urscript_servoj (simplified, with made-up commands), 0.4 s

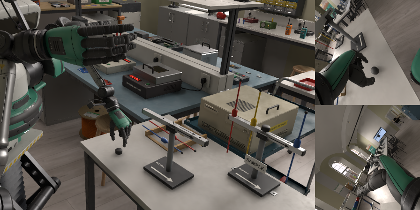R joints 62 39 -7 137 25 -85 123, 441 -198 682, 76 63 15, 62 -77 10, 96, tips 15 -12 123, 21 106 124, 4 106 125, -13 107 122, -28 104 102. L joints 43 109 -84 127 91 -12 -21, 291 365 64, 0 0 -100, -86 51 0, 36, tips 15 -12 124, 15 -82 125, 6 -44 74, -10 -40 67, -21 -39 60. Torso joints 330. Base. Camera 631 -828 822, -14 90 -42, 98 18 7
right: servoj([1.0826, 0.6886, -0.1269, 2.3892, 0.4357, -1.4873, 2.1487])
right: rq_move(0)
right: set_thumb([0.015, -0.012, 0.123])
right: set_index([0.021, 0.106, 0.124])
right: set_middle([0.004, 0.106, 0.125])
right: set_ring([-0.013, 0.107, 0.122])
right: set_little([-0.028, 0.104, 0.102])
left: servoj([0.7438, 1.9020, -1.4677, 2.2230, 1.5927, -0.2014, -0.3621])
left: rq_move(160)
left: set_thumb([0.015, -0.012, 0.124])
left: set_index([0.015, -0.082, 0.125])
left: set_middle([0.006, -0.044, 0.074])
left: set_ring([-0.010, -0.040, 0.067])
left: set_little([-0.021, -0.039, 0.060])
set_torso([0.330])
set_base([0.000, 0.000, 0.0000])

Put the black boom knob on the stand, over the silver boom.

right: servoj([1.0830, 0.6882, -0.1279, 2.3886, 0.4351, -1.4871, 2.1488])
left: servoj([0.7348, 1.8851, -1.4724, 2.2089, 1.5712, -0.1903, -0.3469])
left: rq_move(164)
left: set_thumb([0.015, -0.015, 0.124])
left: set_index([0.015, -0.079, 0.125])
left: set_ring([-0.010, -0.040, 0.066])
left: set_little([-0.021, -0.039, 0.059])
set_base([0.000, 0.000, -0.0001])
